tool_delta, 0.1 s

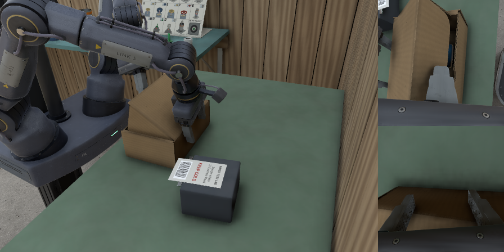R 0 458 712, 13 95 28, -39 31 -87, 77. L -145 390 779, 17 82 -54, -82 42 38, 0. Base. Camera 525, -2 54 84, 100 4 0

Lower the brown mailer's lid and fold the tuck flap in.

R498499500500499500499 L497505507500500500501 B500500500
